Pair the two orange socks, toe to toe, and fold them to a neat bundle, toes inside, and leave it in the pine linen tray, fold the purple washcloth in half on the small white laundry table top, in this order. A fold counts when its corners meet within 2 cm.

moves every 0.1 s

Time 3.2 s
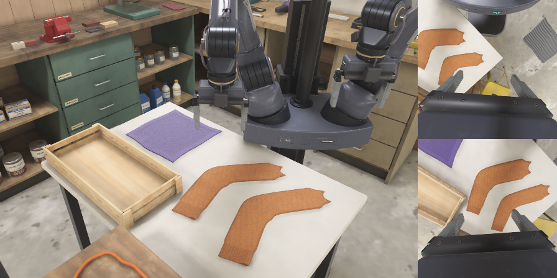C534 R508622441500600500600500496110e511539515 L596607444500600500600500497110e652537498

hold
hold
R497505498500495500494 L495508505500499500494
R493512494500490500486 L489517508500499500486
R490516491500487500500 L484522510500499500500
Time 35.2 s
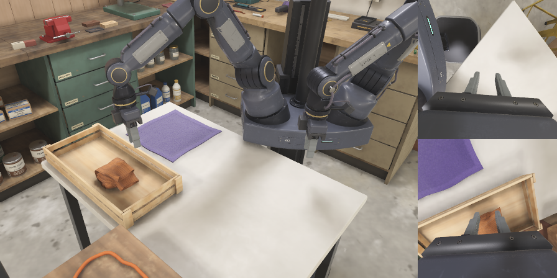C534 R445653465510599490548487413034e496551498 L575655457501600500491500400035e638549472

R549500501504513502500 L468503507
R552500501504513502500 L473502506500501501500
R553501500504514501500 L478502505500501500500
R552501500503514501500 L488501503
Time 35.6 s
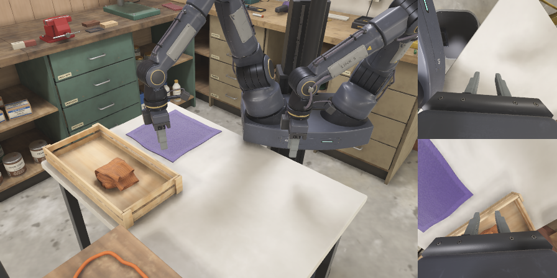C534 R467654465506600494529493405034e506543505 L563656459500600500490500401035e628552470

R553501500503514501500
R553501501503514502500
R550501500503514502500
R547501500502513501500
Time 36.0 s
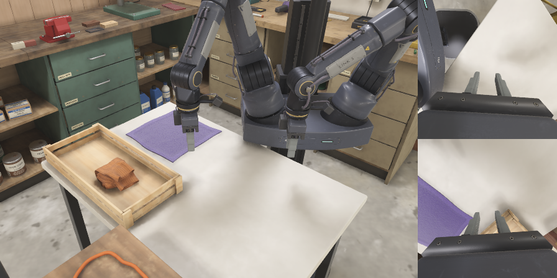C534 R489655465502600497510497401034e512539513 L563656459500600500490500400035e627552469

R544500500502512501500
R539500500501511501500
R535501501501510501500
R530500501501509501500
